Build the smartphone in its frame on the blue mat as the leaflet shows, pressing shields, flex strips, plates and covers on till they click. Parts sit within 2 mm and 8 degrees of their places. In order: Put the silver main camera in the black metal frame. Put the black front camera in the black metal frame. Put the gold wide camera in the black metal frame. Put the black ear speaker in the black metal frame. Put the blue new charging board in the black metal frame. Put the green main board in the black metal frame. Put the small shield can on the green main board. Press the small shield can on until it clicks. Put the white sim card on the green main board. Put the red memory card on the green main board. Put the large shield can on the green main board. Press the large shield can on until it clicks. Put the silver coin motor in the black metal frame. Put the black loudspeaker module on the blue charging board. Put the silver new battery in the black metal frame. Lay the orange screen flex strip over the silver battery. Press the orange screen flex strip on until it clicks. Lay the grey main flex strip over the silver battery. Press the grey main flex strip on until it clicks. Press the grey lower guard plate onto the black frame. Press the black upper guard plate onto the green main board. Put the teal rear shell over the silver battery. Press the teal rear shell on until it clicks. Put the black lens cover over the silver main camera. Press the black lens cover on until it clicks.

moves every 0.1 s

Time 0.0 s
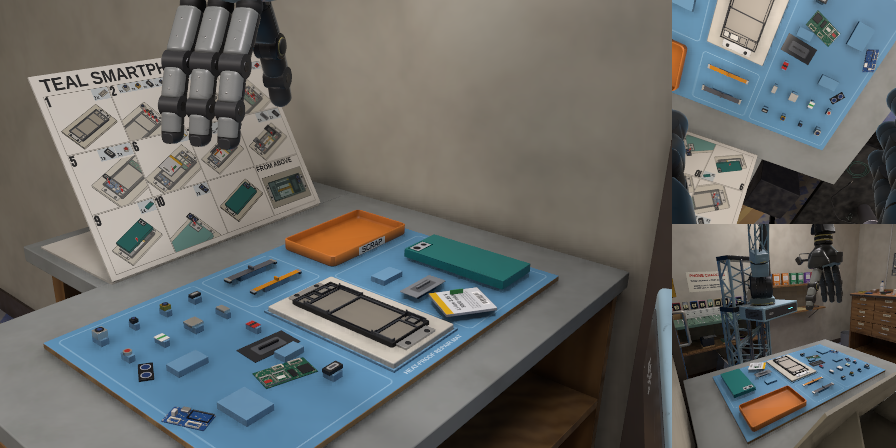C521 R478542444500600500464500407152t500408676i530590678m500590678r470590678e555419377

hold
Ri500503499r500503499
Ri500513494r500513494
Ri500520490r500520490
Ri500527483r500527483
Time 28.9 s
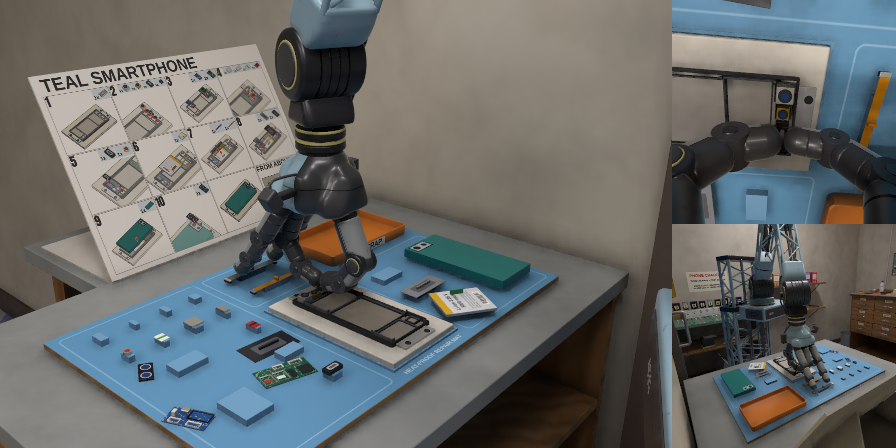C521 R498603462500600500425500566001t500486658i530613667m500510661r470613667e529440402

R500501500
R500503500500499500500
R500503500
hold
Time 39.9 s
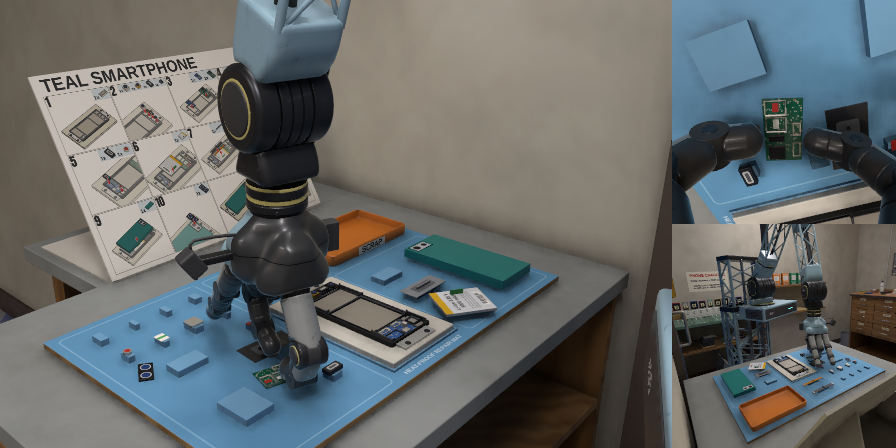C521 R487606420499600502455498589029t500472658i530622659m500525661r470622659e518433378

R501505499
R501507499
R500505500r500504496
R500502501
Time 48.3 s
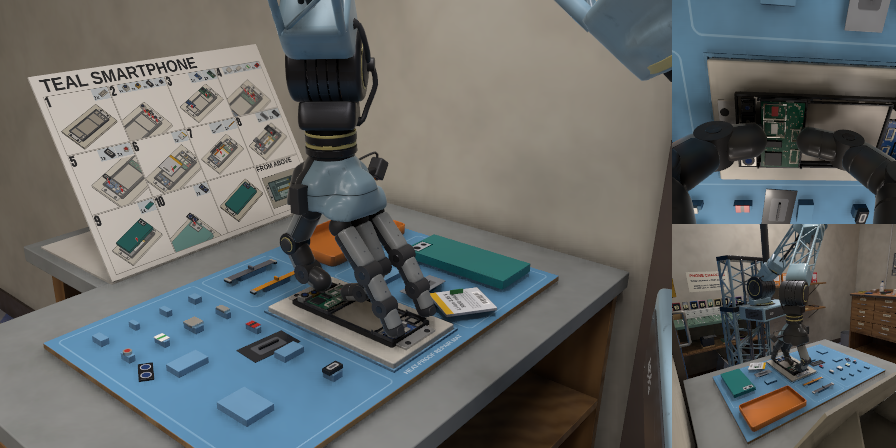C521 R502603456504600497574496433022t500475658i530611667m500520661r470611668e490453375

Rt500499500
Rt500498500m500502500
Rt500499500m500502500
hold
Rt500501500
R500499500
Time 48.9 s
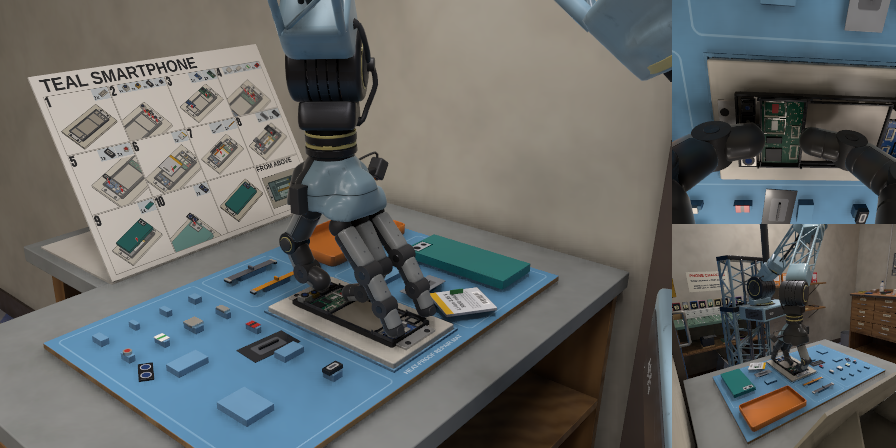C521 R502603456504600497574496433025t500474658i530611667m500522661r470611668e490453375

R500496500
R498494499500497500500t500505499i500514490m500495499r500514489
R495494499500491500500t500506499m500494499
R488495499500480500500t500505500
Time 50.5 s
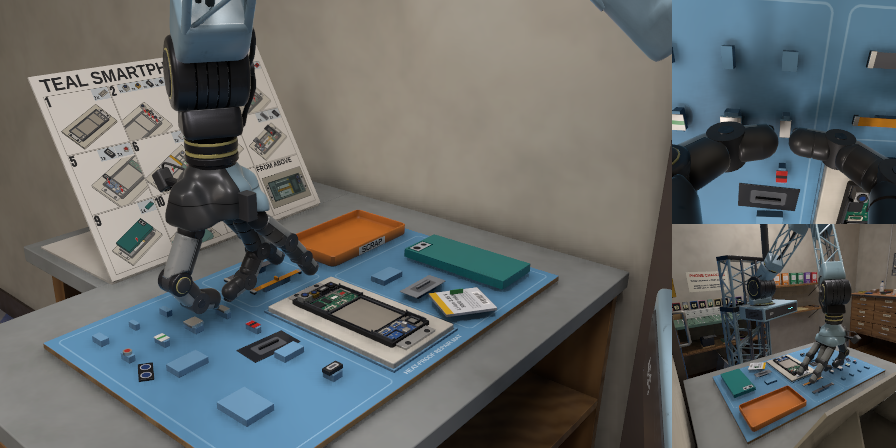C521 R467604453500600500567500574007t500483658i530622659m500514660r470625657e497449380

hold
hold
R500503500
R501507501500500500500t500501500i500502498m500499500
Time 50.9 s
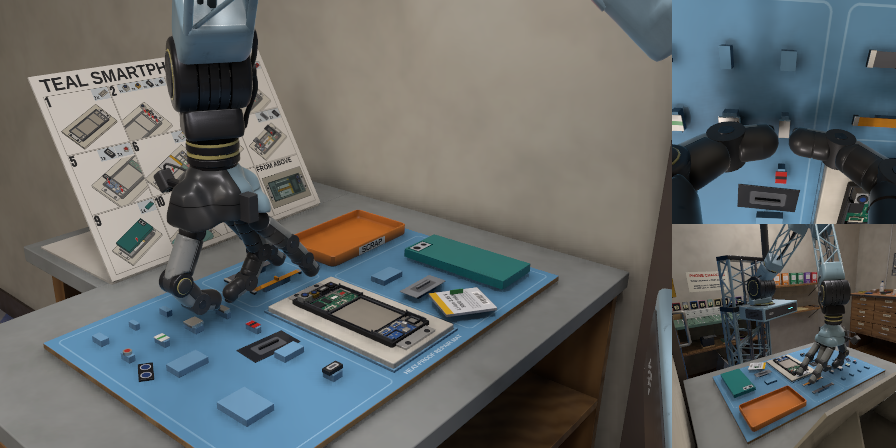C521 R468605453500600500568500574007t500483658i530622659m500514660r470625657e497449381

R501506501t500505500m500496500
hold
Rt500504500i500503497m500496500
Rt500499500m500499500
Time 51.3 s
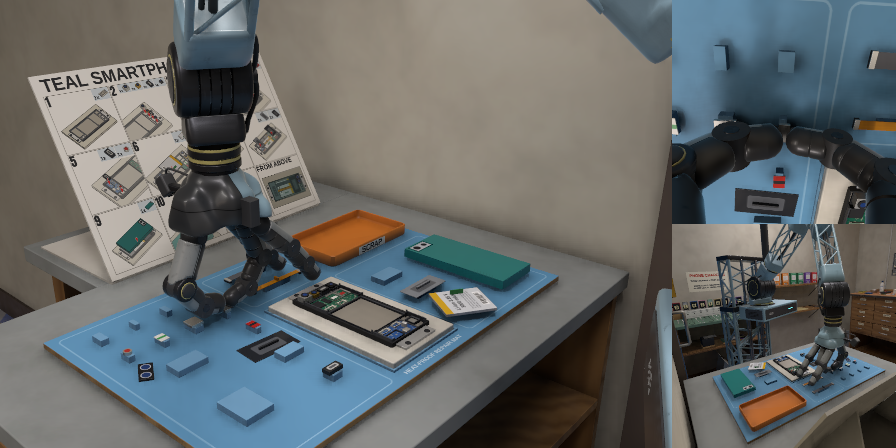C521 R468606453500600500567500574002t500487658i530621660m500512660r470625657e497450382

Rt500500499i500501499m500497498r500496504
Ri500499500r500494505
Rt500502499i500498501r500493506
Ri500499501m500497499r500493505
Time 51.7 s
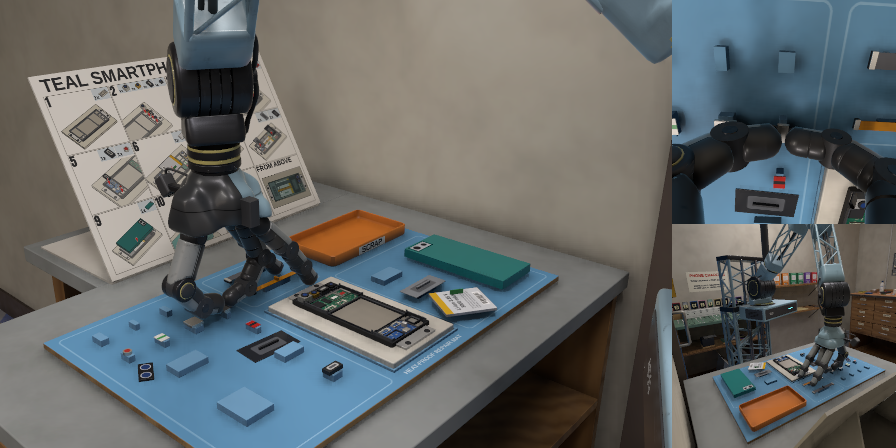C521 R468606453500600500567500574002t500486658i530615665m500511660r470619662e497450382

Rr500493505
Ri500502498r500493505
hold
R500498500
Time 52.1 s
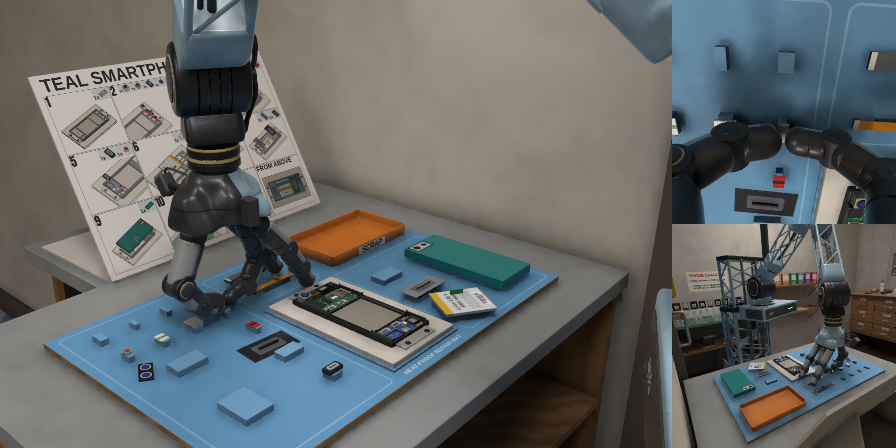C521 R468606453500600500567500574002t500486658i530616664m500511660r470615665e496450381

R501494500i500497502
R508489500i500495503
R518486501
R535488503
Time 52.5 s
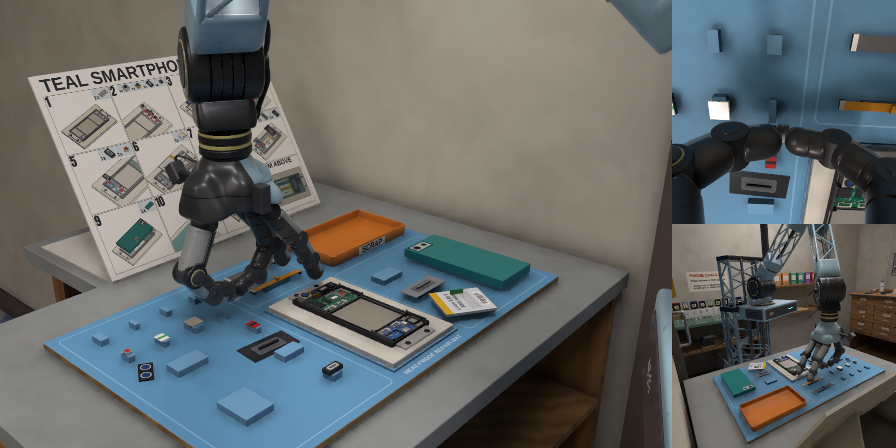C521 R473601453500600500567500574002t500486658i530611667m500511660r470611667e499447380

R549493505
R556498505
R554502505
R541507504
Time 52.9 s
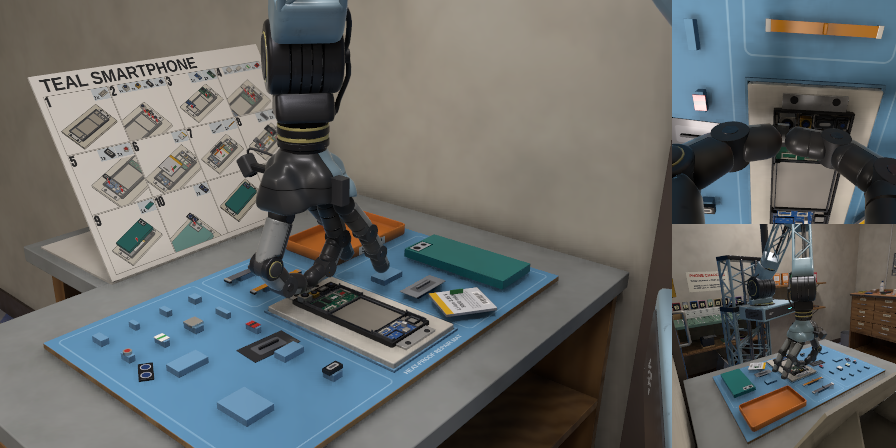C521 R493601455499600500567500574002t500486658i530611667m500511660r470611667e510441385

R526511502
R511509501
R503504500500499500500
R500500500
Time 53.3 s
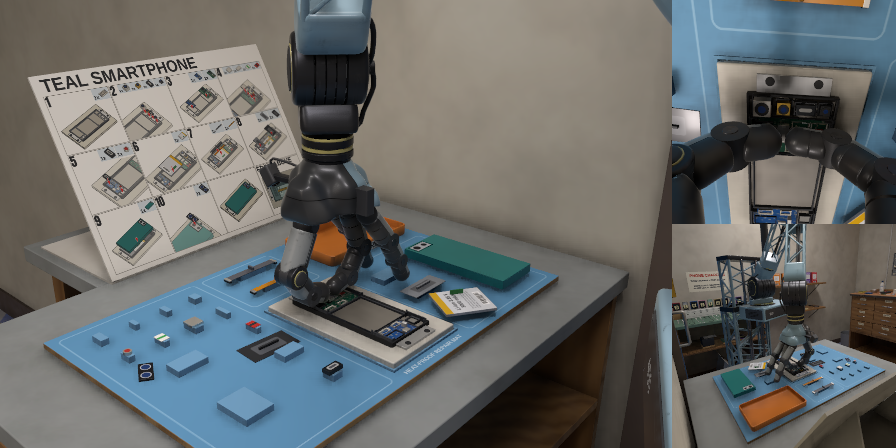C521 R500604456499600500567501574002t500486658i530611667m500511660r470611667e513441389

hold
hold
R500501499
R500502499
R499502500
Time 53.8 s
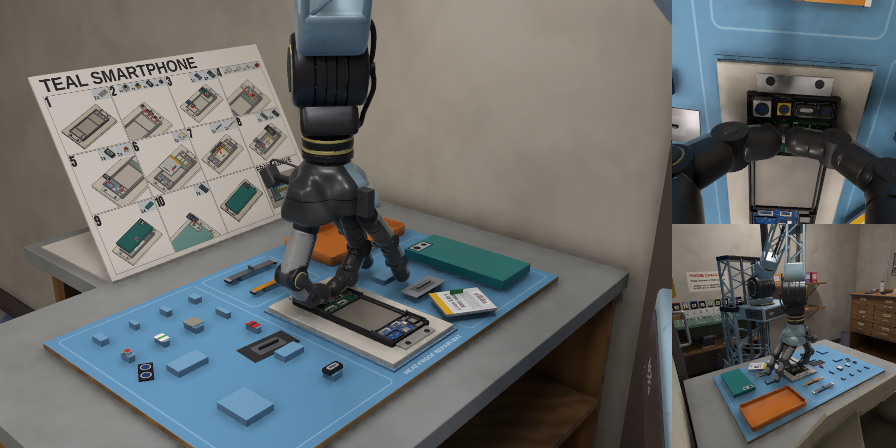C521 R500604456500600500567500574002t500486658i530611667m500511660r470611667e513441389

hold
R500500500
hold
Rm500498499
Rt500501500m500499500
Rt500499500m500501500
hold
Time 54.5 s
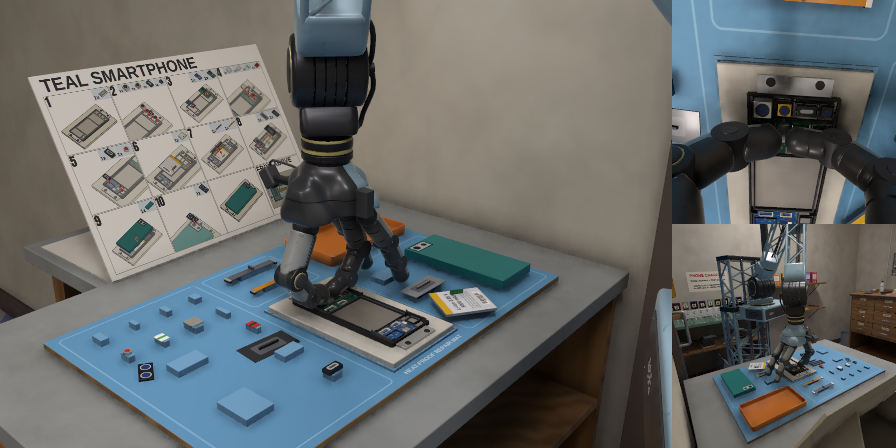C521 R499604456500600500567500574002t500486658i530611667m500511660r470611667e512441389

Rt500498500m500502500
Rt500499500i500506496r500506496
Ri500510493r500509493
R500498500r500509493
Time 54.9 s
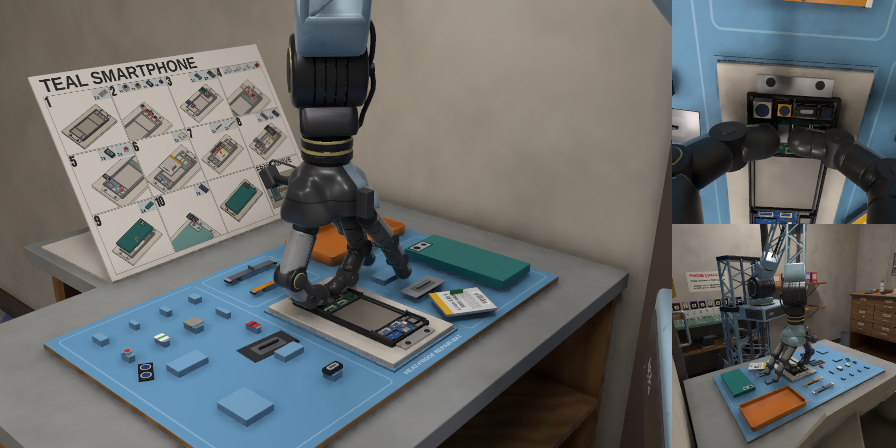C521 R499604456500600500567500574005t500485658i530616664m500513660r470616664e512441389

R500496500i500505496
R500495500i500503497r500504497
R500496500500499500500t500499500i500503497m500502500r500503497
R500498499500493500500t500495500i500503497m500505500r500502498
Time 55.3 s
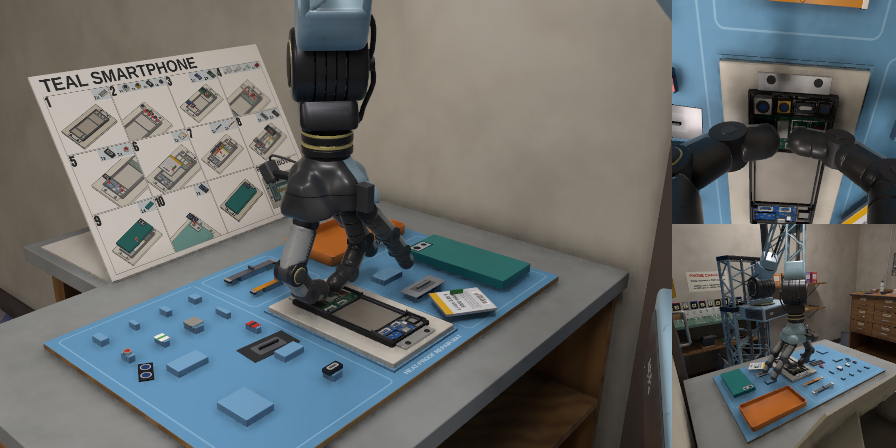C521 R499603456500600500566500575006t500484658i530622658m500514660r470623659e513441388

R501499499500486500500t500492500m500508500r500502498
R502499498500473500500i500502499
R503498498500461500500t500495500
R504498497500456500500
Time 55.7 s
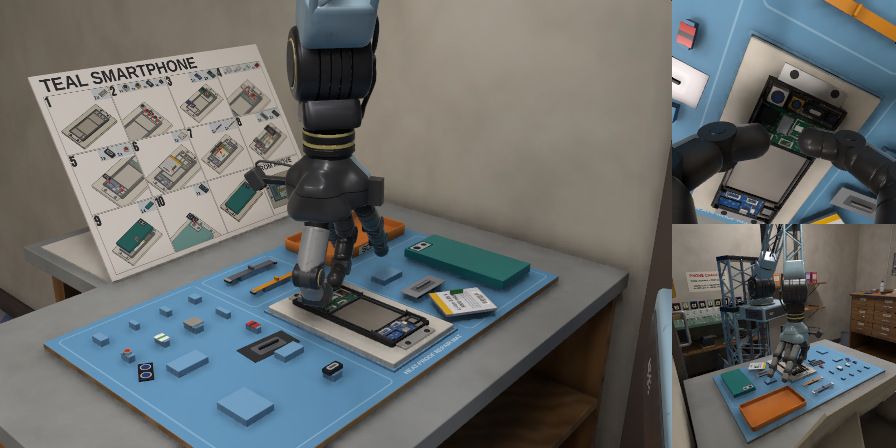C521 R500602455500600500526500596020t500477658i530625656m500521660r470624657e518439390

R504499496500455500500
R504500495500455500500
R505499495500455500500
R505499496500455500500
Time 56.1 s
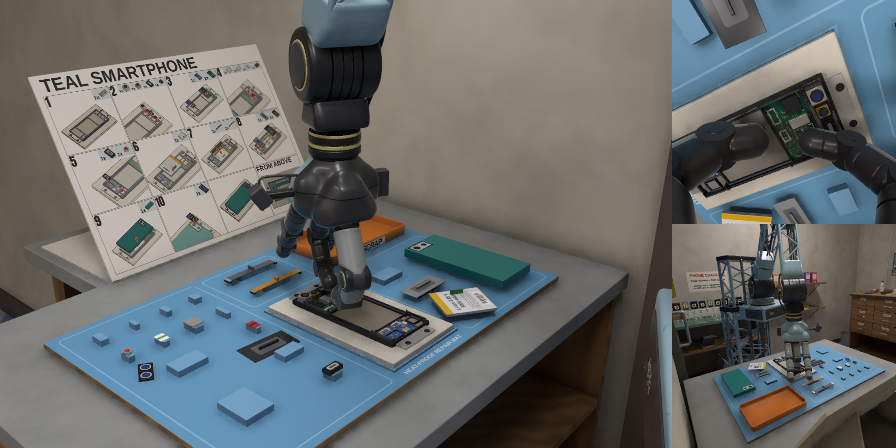C521 R502602453500600500469500595021t500476658i530625657m500521660r470624657e526436394

R503499497500457501500
R502500498500467501500
R501501499500480500500
R500502499500491500500
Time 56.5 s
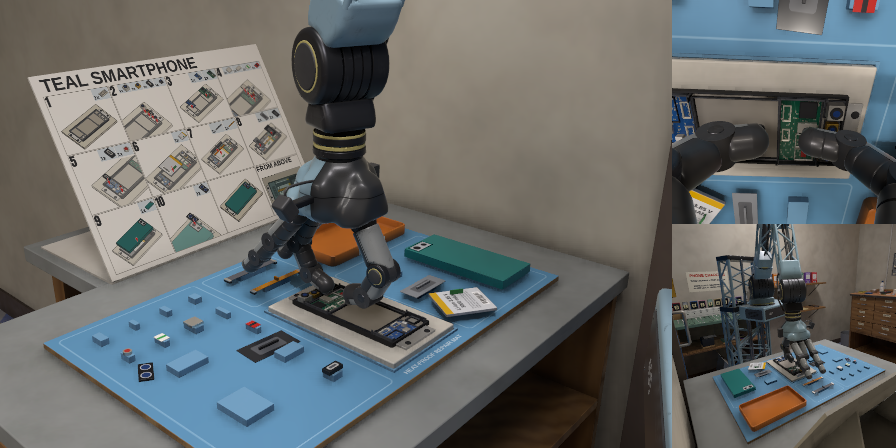C521 R503602452500600500426500567021t500476658i530625657m500521660r470624657e533435397

R500503499
R501503500
R500503500
R499505501
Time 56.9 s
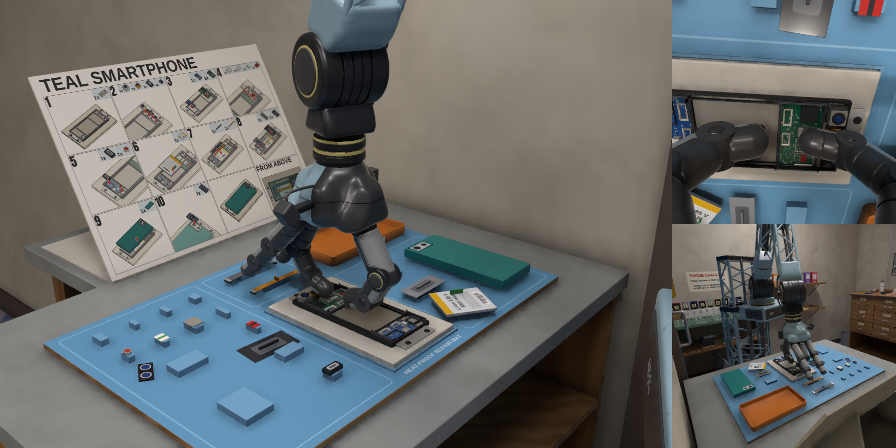C521 R503603452500600500426500567021t500476658i530625657m500521660r470624657e533436398

R498507502
R497513503
R496517503m500502501
R498515502499500499500m500504504
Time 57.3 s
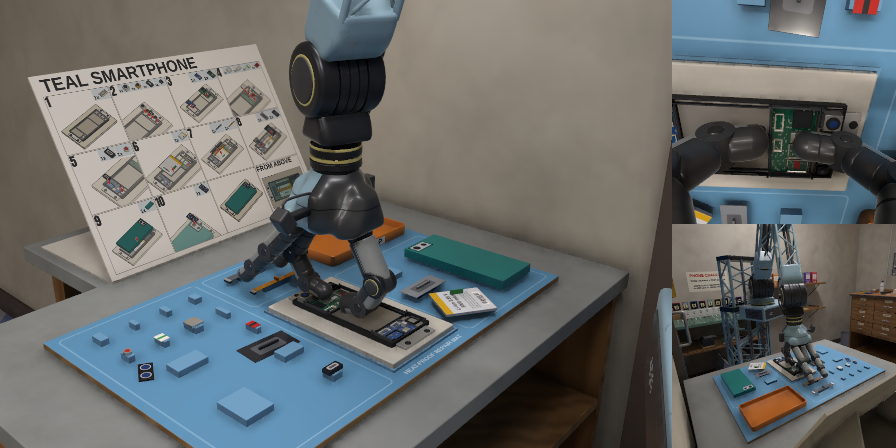C521 R502606453499600501426499567016t500477656i530625657m500516655r470624657e531438401

Rm500507506
Rm500508508
R500512500t500500502m500510509
R502505498t500500503m500511510
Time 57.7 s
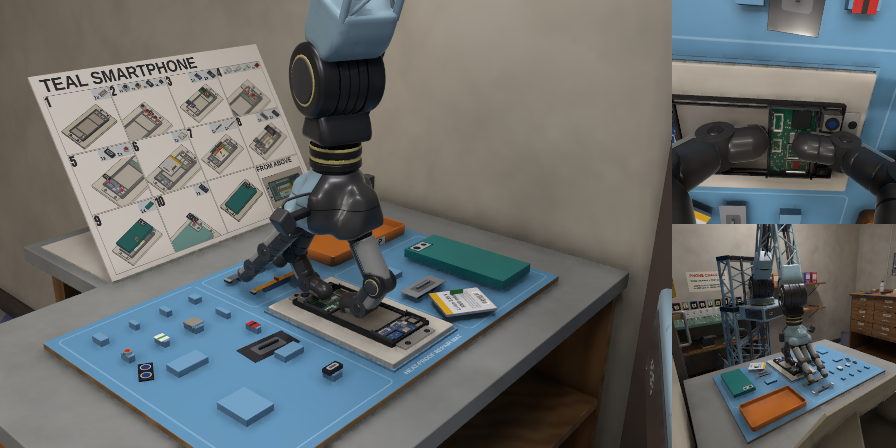C521 R502606453499600501426499567016t500477656i530625657m500516655r470624657e531438401

R504496497m500512511
R504488496t500499502m500512510
R502483497m500511507
R501487499t500500499m500503501
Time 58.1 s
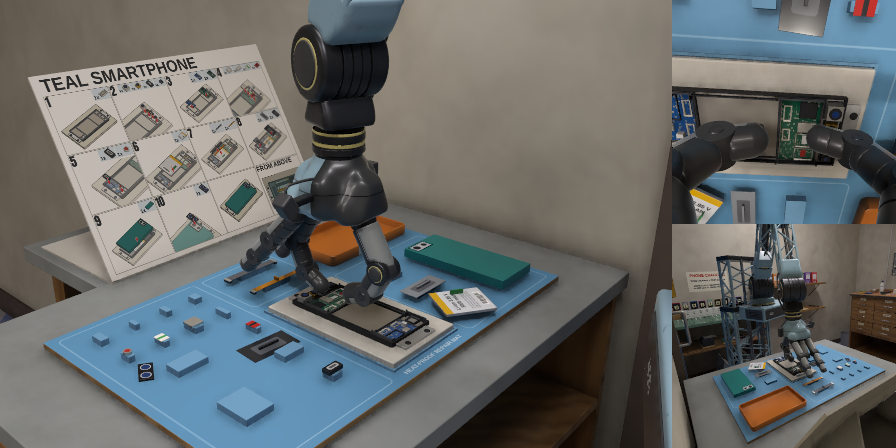C521 R503601452500600500426500567029t500476659i530625657m500529666r470624657e533435397

Rm500495496
Rm500493495
Rm500495496
R499499499m500495498
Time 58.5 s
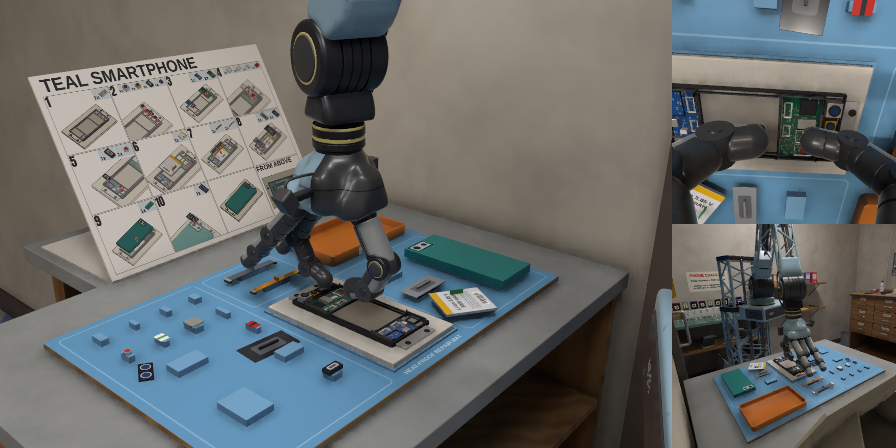C521 R503600452500600500426500567023t500476658i530625657m500523661r470624657e534434396

R496497498t500503500m500494499
R490495497
R481495494t500504500m500496500
R472497491t500504500
